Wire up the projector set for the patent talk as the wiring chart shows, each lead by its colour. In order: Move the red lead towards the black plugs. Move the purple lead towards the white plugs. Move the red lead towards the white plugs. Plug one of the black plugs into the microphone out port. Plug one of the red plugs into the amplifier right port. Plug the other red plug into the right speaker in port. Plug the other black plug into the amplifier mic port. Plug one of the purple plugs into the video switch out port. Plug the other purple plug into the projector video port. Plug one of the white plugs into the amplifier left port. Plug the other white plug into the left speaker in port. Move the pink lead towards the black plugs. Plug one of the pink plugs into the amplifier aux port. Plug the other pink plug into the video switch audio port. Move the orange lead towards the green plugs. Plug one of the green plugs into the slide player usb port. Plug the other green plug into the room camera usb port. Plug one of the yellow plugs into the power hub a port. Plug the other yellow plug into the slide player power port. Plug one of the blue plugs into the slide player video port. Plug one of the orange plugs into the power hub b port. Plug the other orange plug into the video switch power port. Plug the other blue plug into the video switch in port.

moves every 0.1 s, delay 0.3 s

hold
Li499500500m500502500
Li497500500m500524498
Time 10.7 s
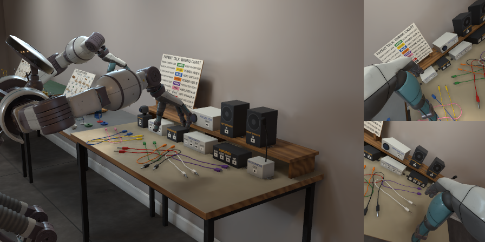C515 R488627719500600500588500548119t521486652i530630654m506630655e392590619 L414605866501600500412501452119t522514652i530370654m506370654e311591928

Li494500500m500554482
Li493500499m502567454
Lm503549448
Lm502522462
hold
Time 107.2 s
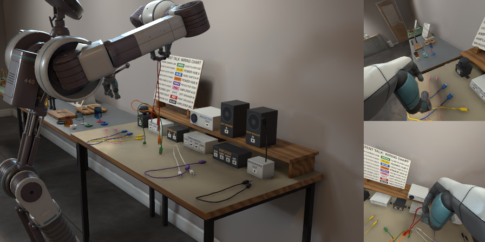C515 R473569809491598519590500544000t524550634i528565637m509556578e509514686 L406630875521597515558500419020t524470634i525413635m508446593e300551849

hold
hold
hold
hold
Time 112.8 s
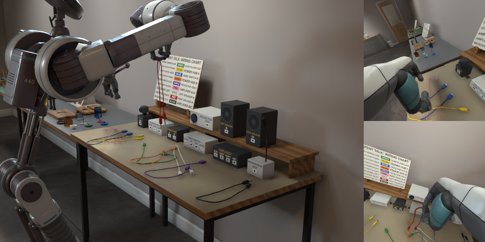C515 R473569809491598519590500544000t524550634i528565637m509556578e509514686 L406630875521597515558500419020t524470634i525413635m508446593e300551849

hold
hold
hold
hold
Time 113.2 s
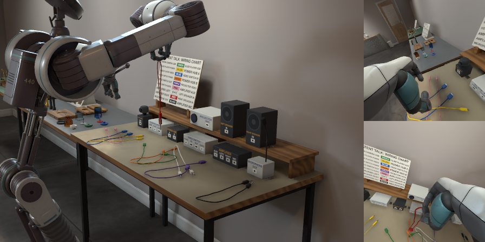C515 R473569809491598519590500544000t524550634i528565637m509556578e509514686 L406630875521597515558500419020t524470634i525413635m508446593e300551849

hold
hold
hold
hold
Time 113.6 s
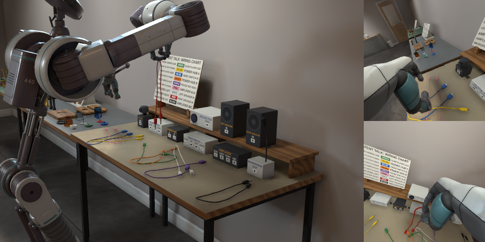C515 R473569809491598519590500544000t524550634i528565637m509556578e509514686 L406630875521597515558500419020t524470634i525413635m508446593e300551849

hold
hold
hold
hold
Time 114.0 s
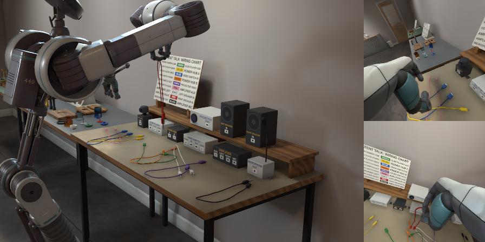C515 R473569809491598519590500544000t524550634i528565637m509556578e509514686 L406630875521597515558500419020t524470634i525413635m508446593e300551849

hold
hold
hold
hold
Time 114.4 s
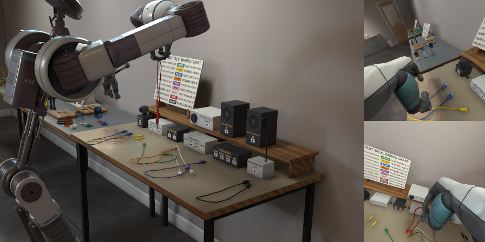C515 R473569809491598519590500544000t524550634i528565637m509556578e509514686 L406630875521597515558500419020t524470634i525413635m508446593e300551849

hold
hold
hold
hold
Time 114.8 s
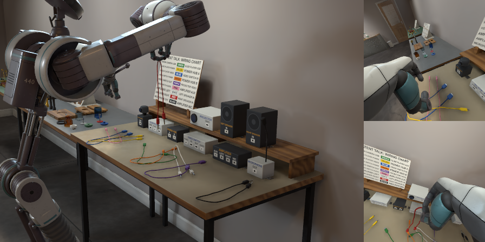C515 R473569809491598519590500544000t524550634i528565637m509556578e509514686 L406630875521597515558500419020t524470634i525413635m508446593e300551849

hold
hold
hold
hold
